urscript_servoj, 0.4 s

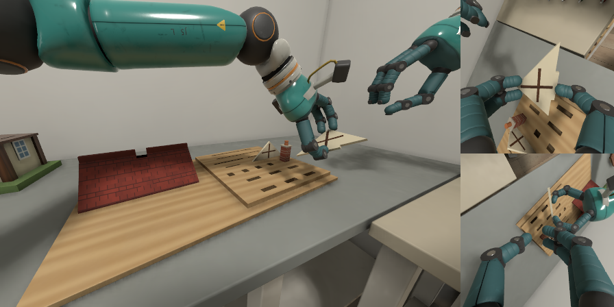R joints 69 115 -48 103 144 -67 -75, 452 -369 191, 14 57 -81, 17 79 59, 16, tips 0 -17 145, 12 16 147, -12 16 147. L joints 106 21 -68 85 -96 50 -146, 459 -260 116, 0 -70 -71, -64 55 -54, 47, tips 0 35 131, 12 -29 131, -12 -30 131. Torso joints 380. Base. Head -9 18. Camera 187 -15 187, 94 -15 -31, -16 -99 0
servoj([1.2009, 2.0033, -0.8446, 1.7909, 2.5220, -1.1626, -1.3156]) # right
rq_move(222) # right
set_thumb([0.000, -0.017, 0.145]) # right
set_index([0.012, 0.016, 0.147]) # right
set_middle([-0.012, 0.016, 0.147]) # right
servoj([1.8572, 0.3623, -1.1936, 1.4773, -1.6807, 0.8730, -2.5563]) # left
rq_move(159) # left
set_thumb([0.000, 0.035, 0.131]) # left
set_index([0.012, -0.029, 0.131]) # left
set_middle([-0.012, -0.030, 0.131]) # left
set_torso([0.380])
set_base([0.000, 0.000, 0.0000])
set_head([-0.1577, 0.3141])

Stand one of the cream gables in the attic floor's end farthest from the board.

servoj([1.2011, 1.9126, -0.8502, 1.7772, 2.6022, -1.2245, -1.4804]) # right
set_thumb([0.000, -0.018, 0.145]) # right
servoj([1.8569, 0.3638, -1.1942, 1.4789, -1.6815, 0.8733, -2.5550]) # left
rq_move(190) # left
set_thumb([0.000, 0.030, 0.129]) # left
set_index([0.012, -0.026, 0.131]) # left
set_middle([-0.012, -0.026, 0.130]) # left
set_base([0.000, 0.000, 0.0001])
set_head([-0.1604, 0.3141])
